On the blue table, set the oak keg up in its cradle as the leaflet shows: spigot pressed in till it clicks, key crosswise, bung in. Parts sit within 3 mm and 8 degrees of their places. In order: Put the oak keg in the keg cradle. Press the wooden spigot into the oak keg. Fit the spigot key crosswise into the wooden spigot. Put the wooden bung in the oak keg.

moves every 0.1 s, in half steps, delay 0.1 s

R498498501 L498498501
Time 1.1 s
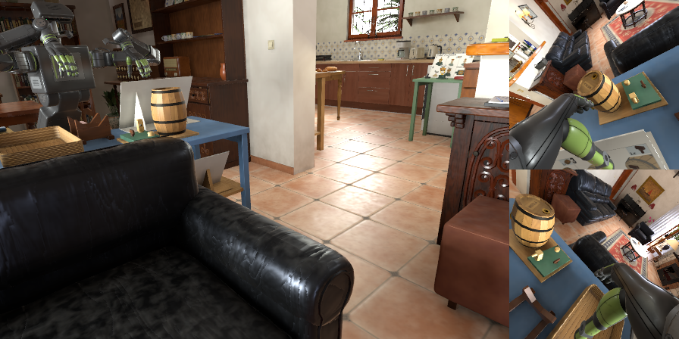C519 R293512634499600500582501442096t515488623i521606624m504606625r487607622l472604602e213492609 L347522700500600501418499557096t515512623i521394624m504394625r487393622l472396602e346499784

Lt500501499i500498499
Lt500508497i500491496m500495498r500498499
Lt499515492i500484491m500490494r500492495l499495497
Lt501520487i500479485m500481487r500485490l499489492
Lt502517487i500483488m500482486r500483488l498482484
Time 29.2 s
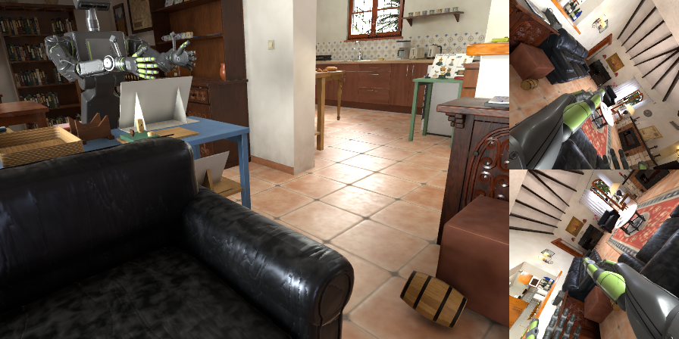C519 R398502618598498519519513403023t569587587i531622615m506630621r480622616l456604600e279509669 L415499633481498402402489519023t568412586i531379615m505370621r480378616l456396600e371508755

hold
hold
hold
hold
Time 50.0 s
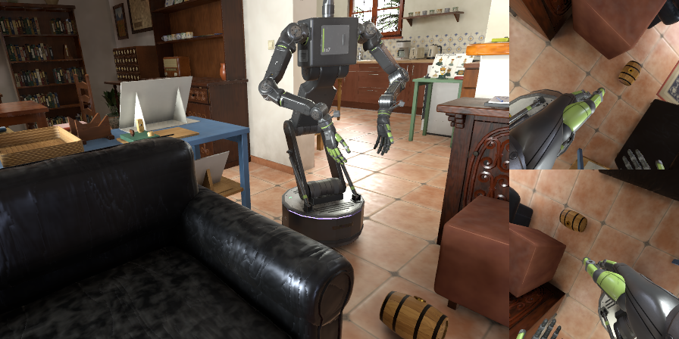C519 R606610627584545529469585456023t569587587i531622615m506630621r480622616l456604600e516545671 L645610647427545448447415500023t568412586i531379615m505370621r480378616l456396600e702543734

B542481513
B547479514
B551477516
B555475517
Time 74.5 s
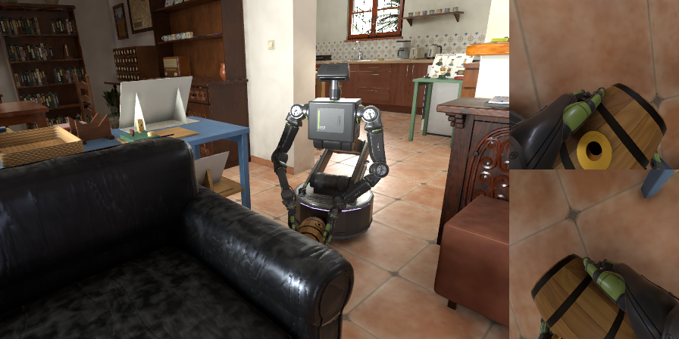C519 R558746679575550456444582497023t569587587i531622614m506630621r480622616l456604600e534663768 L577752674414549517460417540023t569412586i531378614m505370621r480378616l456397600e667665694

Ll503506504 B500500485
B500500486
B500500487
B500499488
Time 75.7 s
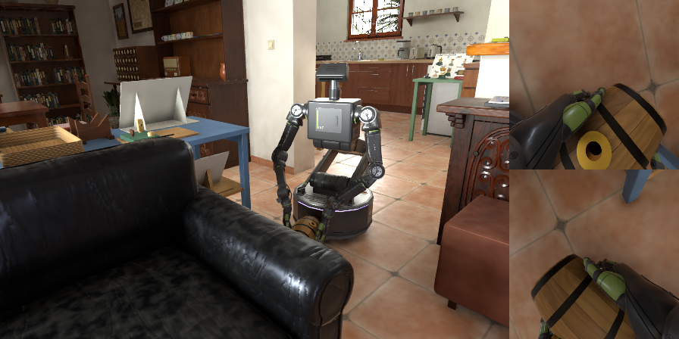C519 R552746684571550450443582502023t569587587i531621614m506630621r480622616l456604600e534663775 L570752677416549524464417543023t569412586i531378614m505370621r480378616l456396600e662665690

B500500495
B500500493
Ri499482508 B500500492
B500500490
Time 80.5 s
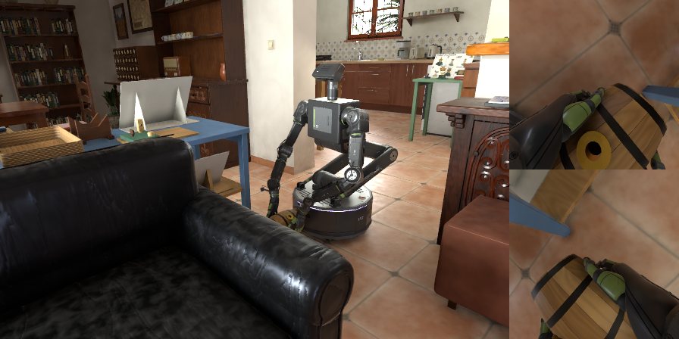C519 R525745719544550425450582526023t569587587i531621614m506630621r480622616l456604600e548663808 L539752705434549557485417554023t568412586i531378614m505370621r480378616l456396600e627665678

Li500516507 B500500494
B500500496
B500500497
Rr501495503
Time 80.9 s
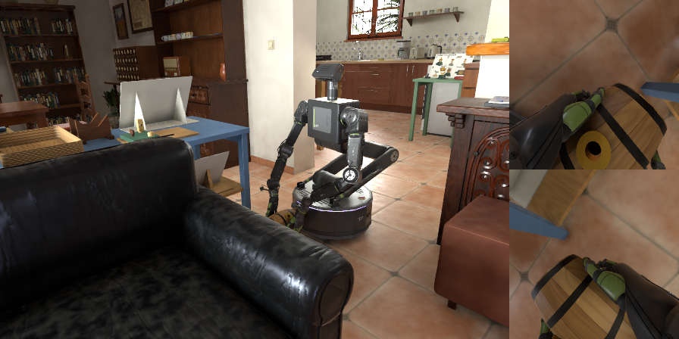C519 R524746720542550424450582526023t569587587i531621614m506630621r480622615l456604600e549663809 L538752707435549558486417554023t568412586i531378615m505370621r480378616l456397600e626665678

B500500499
Rm501490504 Ll503507503 B500500497
Ri499483508 B500500495
Rr501495503 B500500493
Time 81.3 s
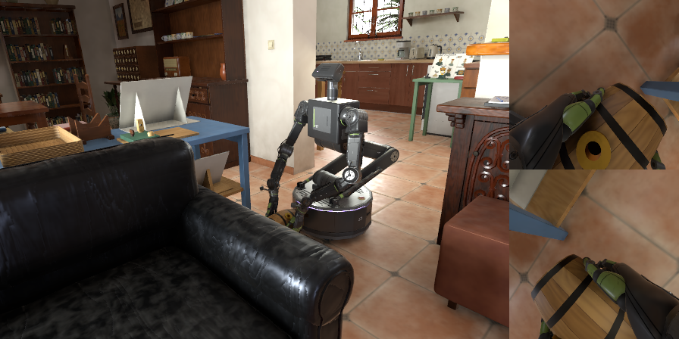C519 R524745721542550424450582527023t569587587i531621614m506630621r480622615l456604600e549663810 L537752707436549559487417555023t568412586i531378615m505370621r480378616l456397600e625665678

Rm501491505 B500500491
Ll502507503 B500500490
Rr500494504 B501500488
Ri499481508 B501500487
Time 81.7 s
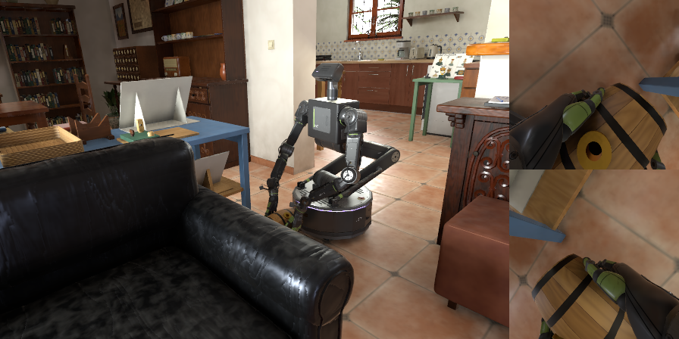C519 R523745724540550423451583528024t569587587i531623614m506631621r480623615l456604600e551663812 L536752709437549561488417555023t568412586i531378615m505370621r480378616l456397600e623665677

Rm501489505r500493504 B500500486
B500500485
B500500483
Ri499481508r501493503 B500500483
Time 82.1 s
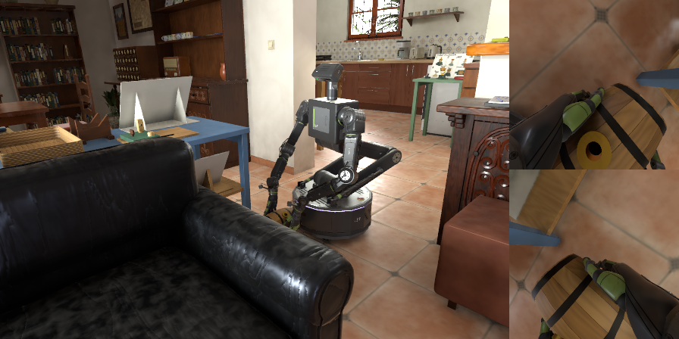C519 R521745728536550421452582530024t569587587i531622614m506630621r480623616l456604600e553663815 L534752713440549563491417555023t568412586i531378615m505370621r480378616l456397600e619665677

Rm501489505 B501500483
Ri499480507r501493503 Ll503506504 B501500483
B500500483
Rm500490505 B500500484
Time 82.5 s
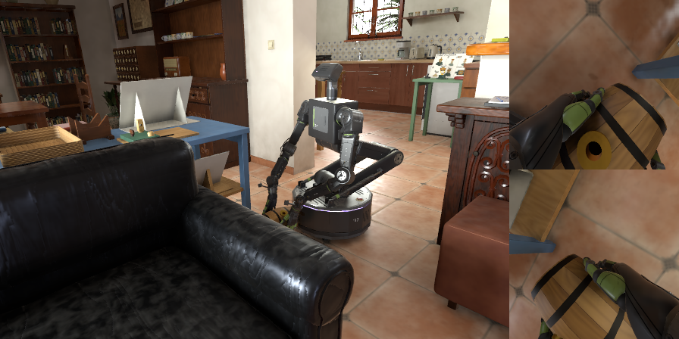C519 R520746733532550419454582533023t569587587i531621615m506629621r480622616l456604600e556663819 L531752718444549566494417556023t568412586i531378614m505370621r480378616l456396600e614665677

B500500485
Ri499482507 B500500485
B501500486
Rm501491505 Ll503508503 B501500487
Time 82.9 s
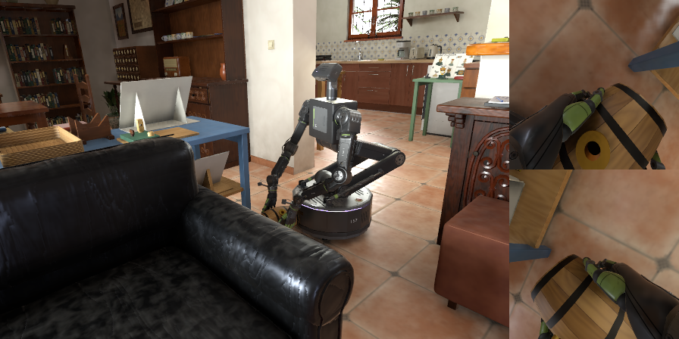C519 R519746738528550418456582535023t569587587i531621614m505629621r480622616l456604600e559663821 L529752722447549569496417556023t568412586i531378614m505370621r480378616l456396600e610665677

Ri500483507 B500500489
B500500491
Ri500483508r501495503 B500500492
Ll502507504 B500500494
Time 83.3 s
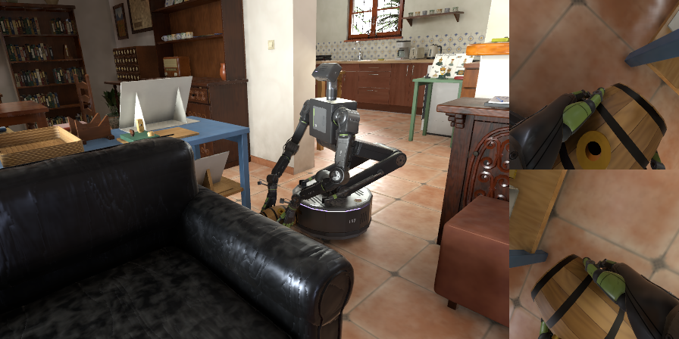C519 R518745741525550417457582537023t569587587i531621614m506630621r480622616l456604600e560663823 L528752725449549571498417556023t568412586i531378615m505370621r480378616l456397600e608665678

B500500496
hold
B500500499
Li499516507 B500500498
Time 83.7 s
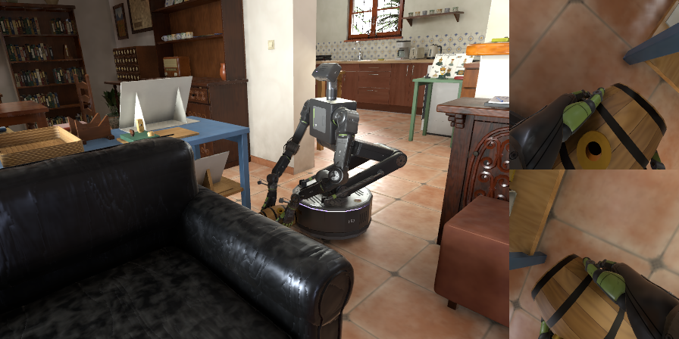C519 R518745742524550417457582537024t569587587i531622614m506631621r480623616l456604600e561663823 L528752726450549571499417556023t568412586i531378614m505370621r480378616l456397600e607665678

Rr501493503 B500500496
B500500494
Ri499481507 B500500493
B500500491
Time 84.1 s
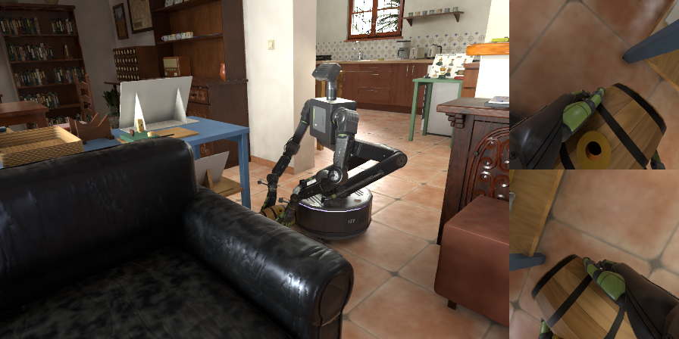C519 R517746743523550416458582538024t569587587i531622615m506630621r480623615l456604600e562663824 L527752727451549572500417556023t568412586i530378614m505370621r480378616l456397600e606665678

Li500516507 B501500489
B501500488
Ll503507503 B500500487
B500500485
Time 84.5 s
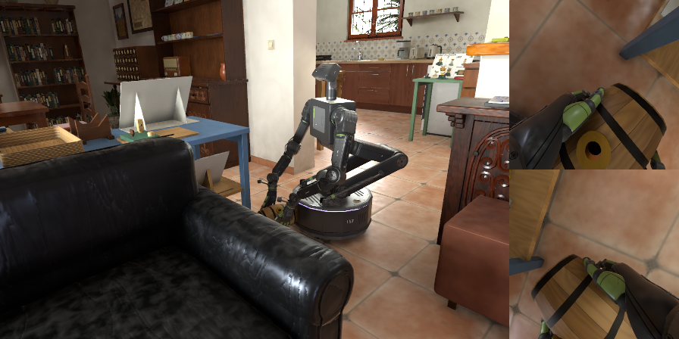C519 R517746747520550416459582539023t569587587i531621614m506630621r480622616l456604600e564663826 L526752730453549574501417556023t568411586i530378614m505370621r480378616l456397600e603665678

Li501517506 B500500484
Rm500489504 B500500484
B500500484
B501500483
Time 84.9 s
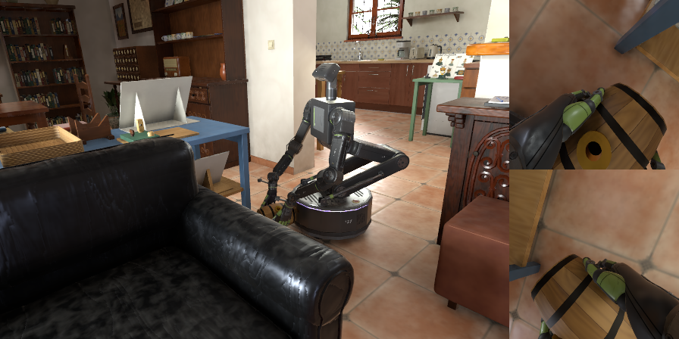C519 R516746752516550415461582541023t569587587i531621614m506630621r480622616l456604600e568663829 L525752734457549576504417556023t568412586i531379614m505370621r480378616l456397600e599665679

Rr500494503 Li500516507 B501500483
Rm501491505 B500500483
B500500484
Ri499483508 Ll503506504 B500500484
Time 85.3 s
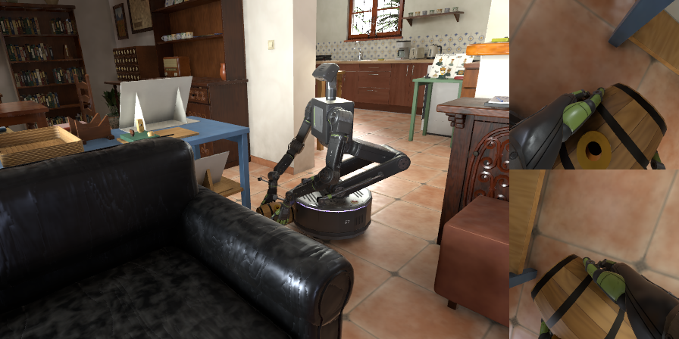C519 R516746757512550414463582543023t569587587i531621614m505630621r480622616l456604600e571663831 L523752739461549578507417556023t568412586i531379614m505370621r480378616l456397600e594665680

B501500485
B501500486
Rr501494504 Li500516507 B500500487
B500500489
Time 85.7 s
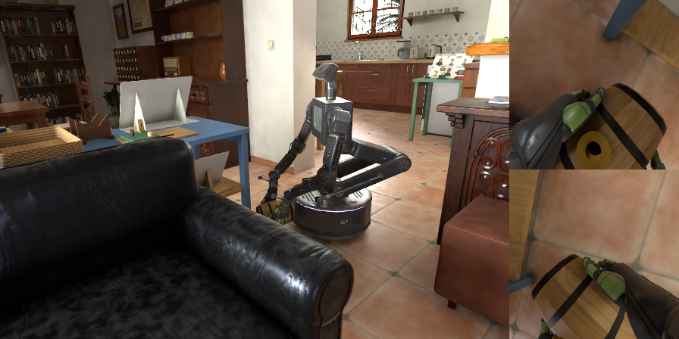C519 R516746761508550414465582545024t569587587i531622615m505630621r480623615l456604600e574663833 L522752743465549580510417555023t568412586i531378614m505370621r480378616l456396600e591665681

Ll503507503 B500500490
B500500492
Ri500481507 B500500493
B500500495
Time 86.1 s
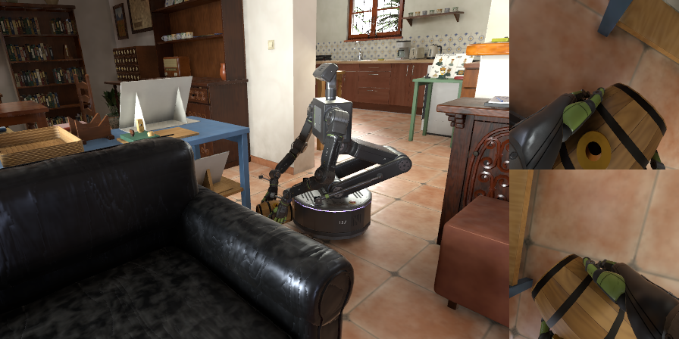C519 R516745764505550413466582545024t569587587i531622614m506630621r480623616l456604600e576663834 L522752746467549581511417555023t568412586i531378614m505370621r480378616l456396600e589665682

Rr501493503
B500500499
B500500498
B500500497
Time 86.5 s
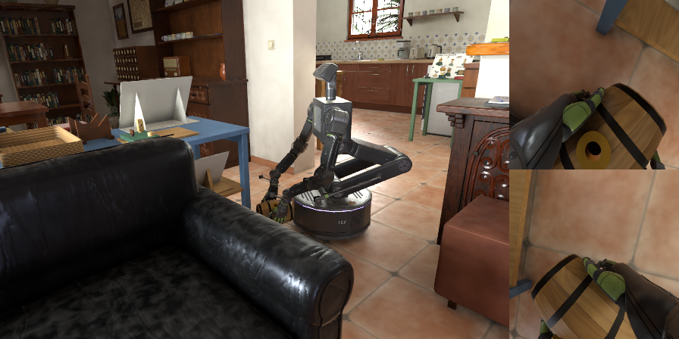C519 R516746765505550413467583546023t569587587i531622614m506630621r480622616l456604600e577663835 L522752747468549581512417555023t568412586i531378614m505370621r480378616l456396600e588665682

B500500495
Li500516508 B501500493
B501500492
B500500490
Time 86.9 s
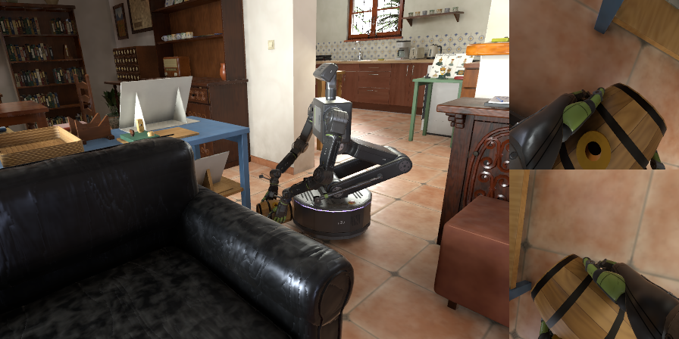C519 R516745767503550413468582546023t569587587i531621614m506630621r480622616l456604600e578663835 L521752749469549581513417555023t568412586i531378615m505370621r480378616l456396600e587665683

B500500488
Ri499482508 Li500516507l502507504 B500499487
Rm500490505 B500499486
Li500516506 B500500485
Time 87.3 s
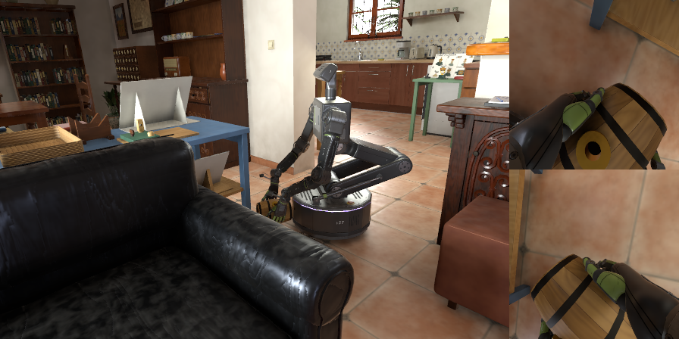C519 R516745771500550413469582548023t569587587i531622614m506630621r480622616l456604600e581663837 L521752752472549583515417554023t568412586i531378615m505370621r480378616l456396600e584665684

B501500484
B501500483
Li500516506l503508503 B500500483
B500500483
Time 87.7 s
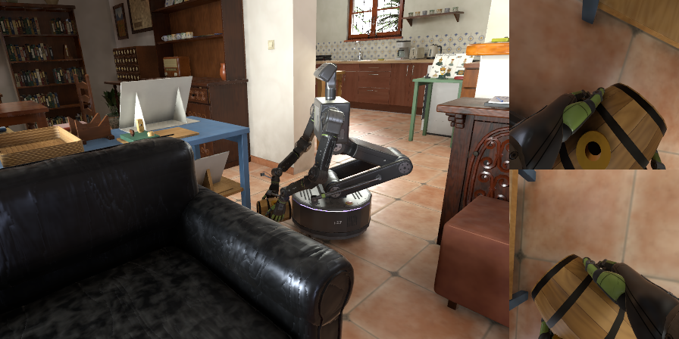C519 R517746776495550413472582549023t569587587i531622615m505630621r480622616l456604600e585663839 L521752757476549584517417553023t568412586i531378615m505370621r480378616l456396600e580665686

B500500483
B500500484
Rr501493503 Ll502506503 B501500484
B501500485
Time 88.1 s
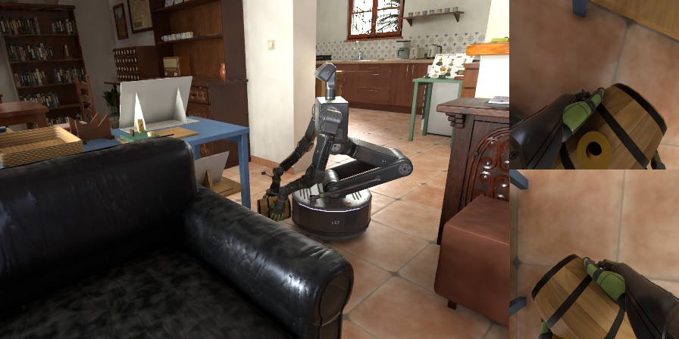C519 R518745781491550414474582550024t569587587i531622614m505630621r480622616l456604600e589663840 L521752762481549585520417552023t568412586i531379614m505370621r480378616l456397600e576665688

B500500486
Ri499481507 B500500487
B500500488
B500500490
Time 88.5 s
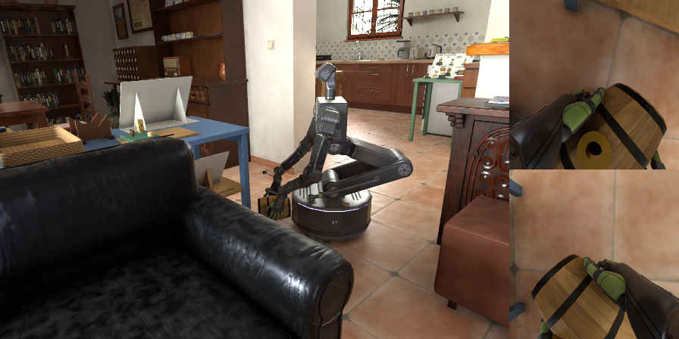C519 R519745785487550414476582551023t569587587i531622614m505630621r480622615l456604600e592663841 L521752766484549586522417551023t568412586i531379614m505370621r480378616l456397600e573665690

Ri499482507 B500500492
Rm501490505r501494504 Li501515507l502506504 B500500493
B500500495
B500500497
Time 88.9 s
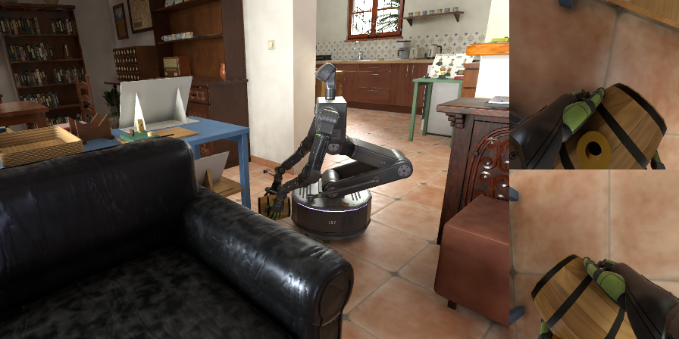C519 R519746788485550415478582552023t569587587i531621614m506630621r480622616l456604600e594663842 L521752769486549586524417551023t568412586i531378614m505370621r480378616l456396600e571665691

hold
B500500499
B501500497
Li500516507 B501500495
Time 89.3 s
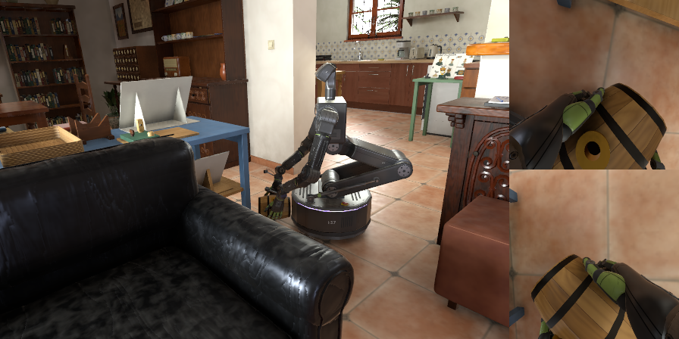C519 R520746788485550415478582552023t569587587i531621614m506630621r480622616l456604600e595663842 L521752769487549586524417551023t568412586i531378614m505370621r480378616l456396600e571665691

Ri499483508r501493503 B500500493
Ll503508503 B500500492
B500500490
B500500488
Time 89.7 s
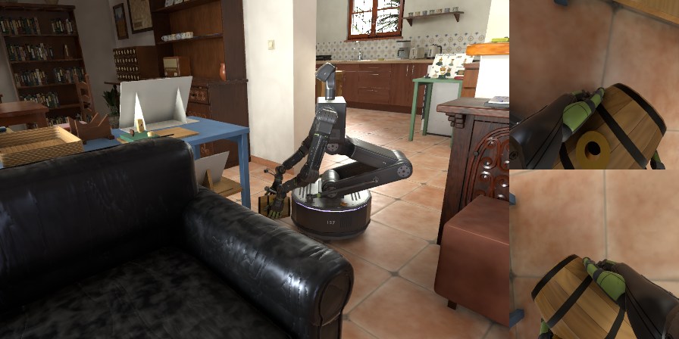C519 R520745790483550415479582553024t569587587i531622615m506630621r480622616l456604600e597663842 L521752771489549586525417550023t568412586i531378615m505370621r480378616l456397600e569665692

B500500487
B500500486
B500500485
Li500516506 B501500484
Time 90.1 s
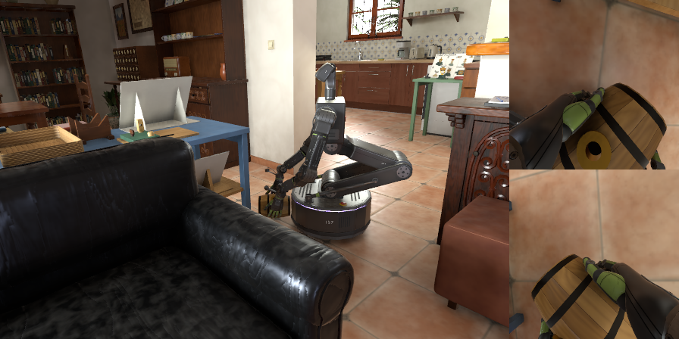C519 R521745794479550416481582553024t569587587i531622615m506630621r480622616l456604600e600663843 L522752775492549587527417549023t568412586i531378615m505370621r480378616l456397600e566665694

Ri499482507 B501500483
Ll502507504 B500500483
B500500483
B500500483
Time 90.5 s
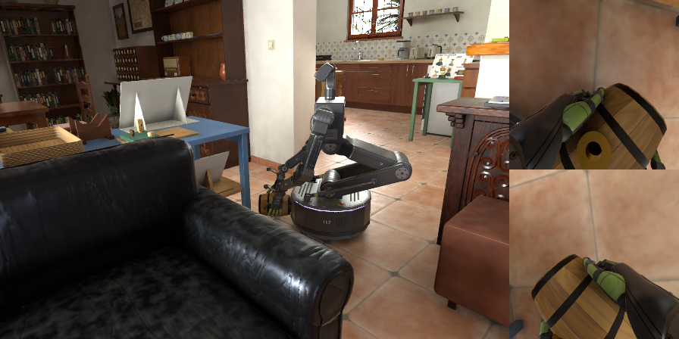C519 R523746799475550417484582554023t569587587i531622615m506630621r480622616l456604600e605663844 L523752780497549587530417548023t568412586i531378614m505370621r480378616l456397600e563665697

B501500483
B501500484
Ri500482507 Li501516507 B500500485
B500500486
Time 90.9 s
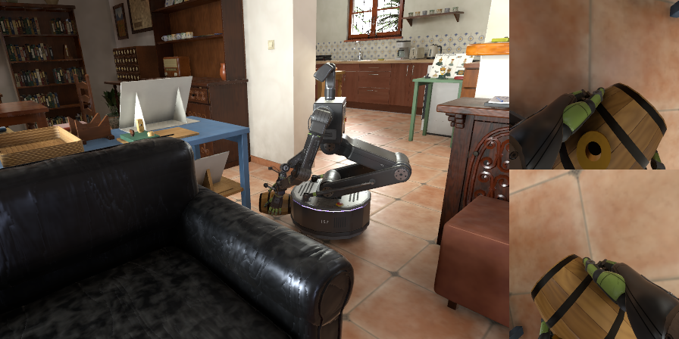C519 R525746804471550418487582555023t569587587i531622615m506630621r480622616l456604600e609663844 L523752785501549587532417546023t568412586i531379614m505370621r480378616l456397600e560665700

B500500487
B500500488
Rr501494503 B500500490
B501500491
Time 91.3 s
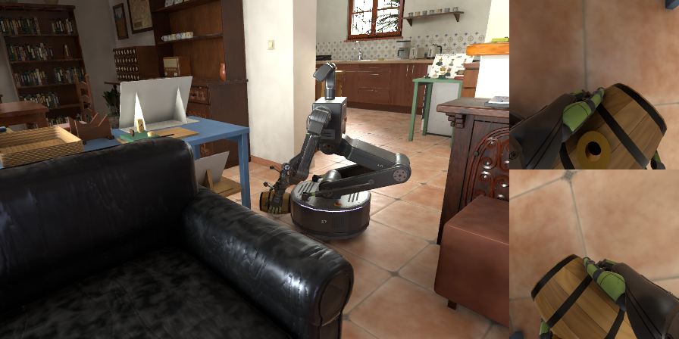C519 R527746808468550420489582556023t569587587i531621614m506630621r480622616l456604600e612663845 L525752788505549587534417545023t568412586i531378614m505370621r480378616l456397600e557665702

B501500493
Ll503507503 B500500495
B500500497
hold
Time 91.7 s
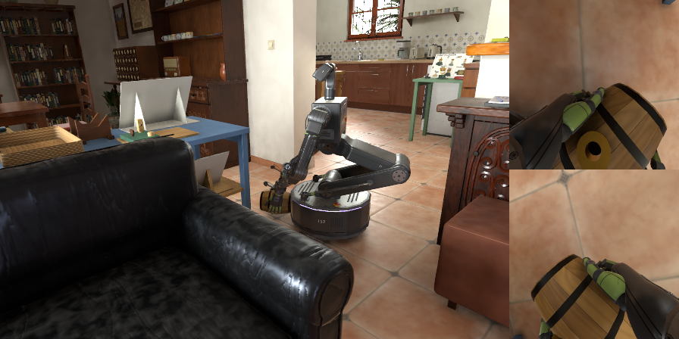C519 R528746809466550420490582556023t569587587i531621614m506630621r480622616l456604600e613663845 L525752790506549587535417544023t568412586i531378614m505370621r480378616l456397600e556665703

Ri499483507m500490504 B500500498
Li500516507 B500500496
B500500493
Rm500490505 Ll502506504 B500500490
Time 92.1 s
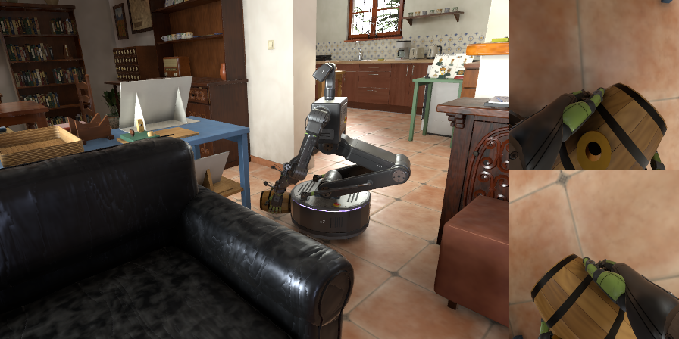C519 R528745810465550421491582556023t569587587i531622614m506630621r480622616l456604600e614663845 L525752791507549587535417544023t568412586i531378614m505370621r480378616l456397600e556665704

B500500488
B500500485
B500500482
B501500480
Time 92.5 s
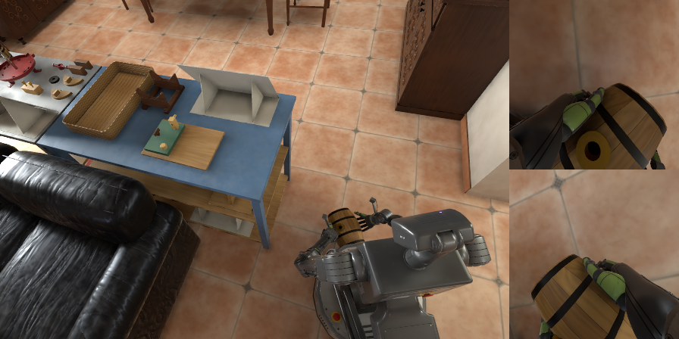C558 R606911401414550491544582536023t569587587i531622614m505630621r480622616l456604600e679828343 L588917394579549537555417491023t568412586i531378614m505370621r480378616l456396600e527831325

B501500479
Ll503508503 B500500477
B500500475
Rr500494503 B501500474
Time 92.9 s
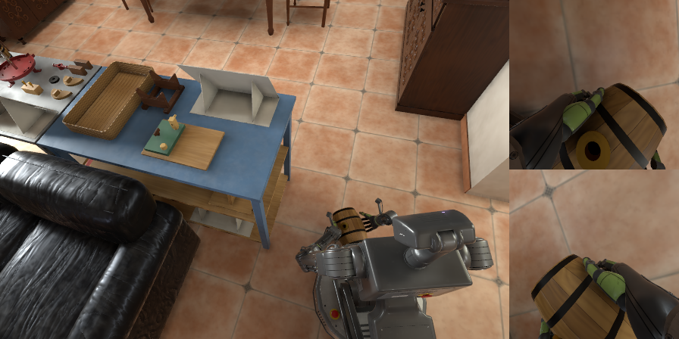C558 R613911401413550497546582533023t569587587i531622614m505630621r480622616l456604600e681828338 L594917395581549531555417488023t568412586i531378615m505370621r480378616l456397600e529831330

Ll502507503 B501500473
B501499473
B500499473
B500500473
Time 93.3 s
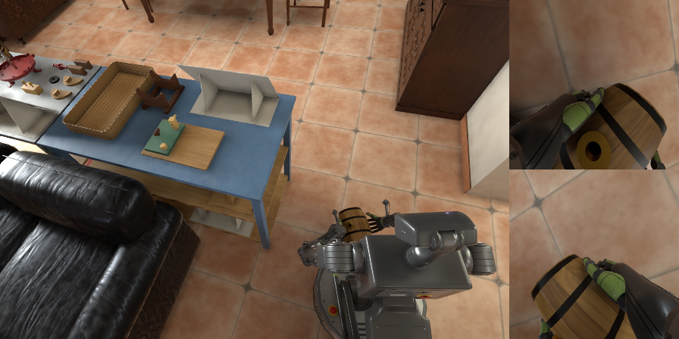C558 R621911400413550504549582529023t569587587i531622614m505630621r480622616l456604600e685828332 L602917396584549524553417483023t568412586i531378615m505370621r480378616l456397600e532831337

Rm501490506r501494503 B501500473
B501500474
Ll502506504 B500500476
B500500477
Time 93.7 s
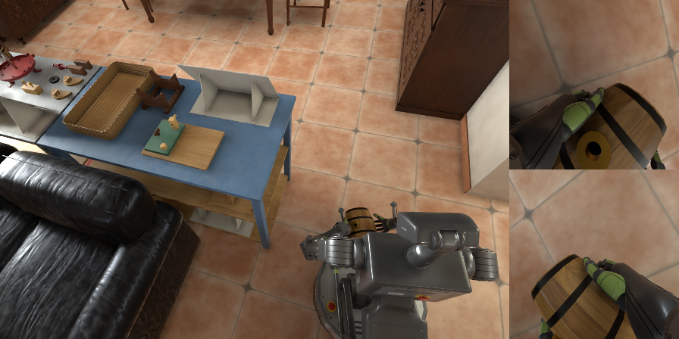C558 R629911398414550511551582524024t569587587i531622614m505630621r480622616l456604600e687828325 L610917396585549517552417479023t568412586i531378615m505370621r480378616l456397600e535831343

B501500479
B501500481
Ri500483508m501489505 B500500483
Rr501493504 Ll503508504 B500500485
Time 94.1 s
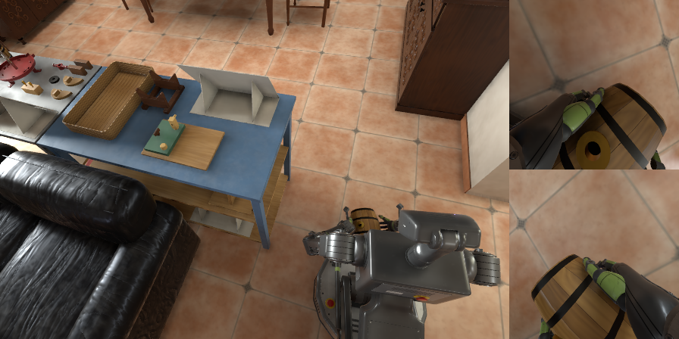C558 R635911397415550516552582521024t569587587i531622614m506630621r480622616l456604600e688828320 L616917396586549512550417475023t568412586i531378614m505370621r480378616l456396600e538831347

B500500488
Li500516506 B500500492
Rm500489505 Ll502507503 B500500494
Ri499482507
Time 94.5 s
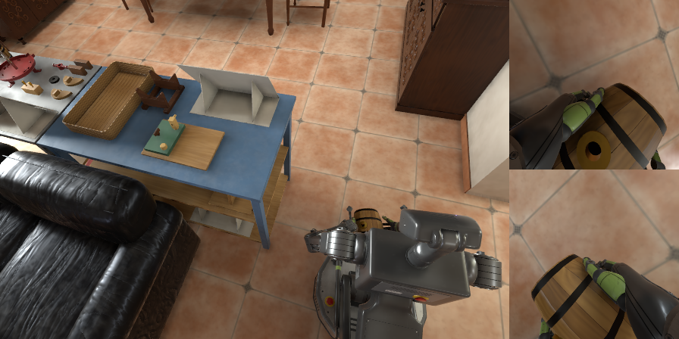C558 R639911396416550519553582520024t569587587i531622615m506630621r480623616l456604600e689828318 L619917395587549509550417474023t568412586i531378614m505370621r480378616l456397600e539831349

Rm500489504
hold
Rr501493503 B498500500
Li500515507 B497501499
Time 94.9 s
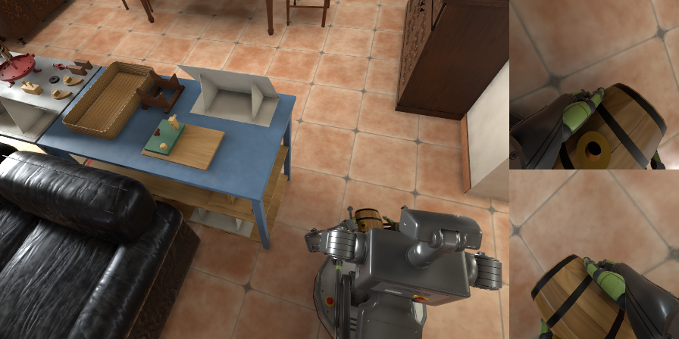C558 R639911396416550520553582519023t569587587i531621615m505629621r480622616l456604600e689828318 L620917395587549509550417474022t568412586i531379614m505370621r480378616l456397600e539831349

Rm501490505 B496501499
B496501499
B495500499
B494500499
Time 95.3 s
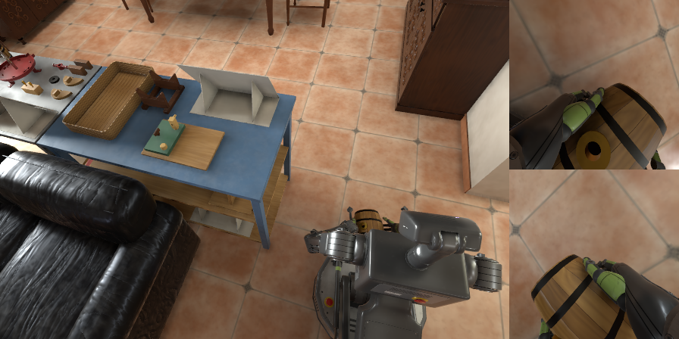C558 R638911394416550520553582519023t569587587i531621615m506630621r480622616l456604600e688828316 L619917393587549509549417473022t568411586i531378614m505370621r480378616l456397600e538831347

Ll503507503 B493501498
Rm500490505r501494503 B493502498
B493501498
Rm501491505 B492501498
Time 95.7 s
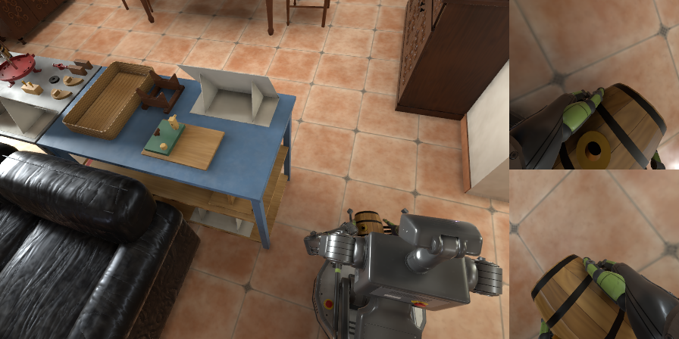C558 R638911391416550520553582519023t569587587i531621615m505630621r480622616l456604600e687828312 L619917390587549508549417473022t568411586i531378614m505370621r480378616l456397600e538831345

B491501498
B490502498
B490502498
B490501497
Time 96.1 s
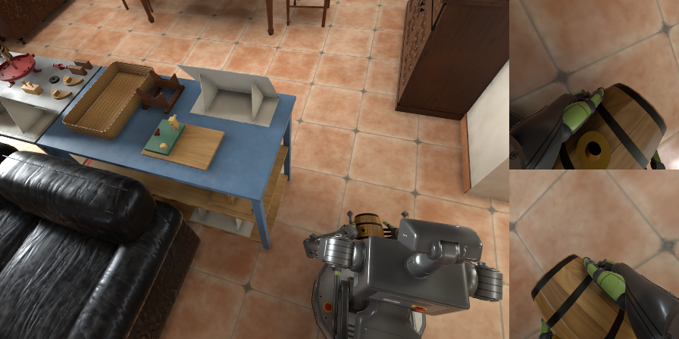C558 R637911387416550521553583518023t569587587i531622614m506630621r480622616l456604600e685828308 L618917386587549508549417473023t568411586i531378614m505370621r480378616l456397600e536831341

B490501497
B490502498
Rm500490505 Li501516507 B490502498
Ll502507504 B489501497
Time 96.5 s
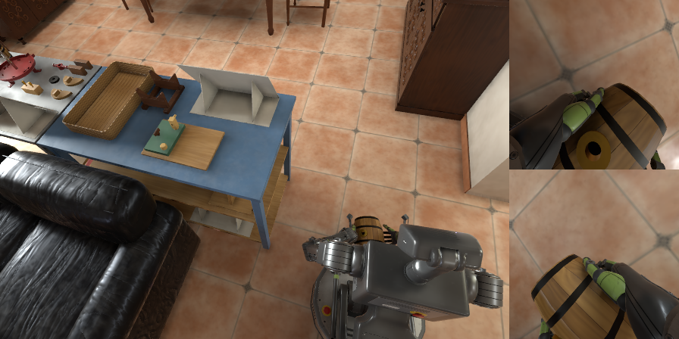C558 R636911382416550521554582518023t569587587i531622614m506630621r480622616l456604600e684828303 L617917382587549507549417472023t568411586i531378614m505370621r480378616l456397600e535831337

Ri500483507 B489501497
B490502498
Ll503507504 B490502498
B490501497
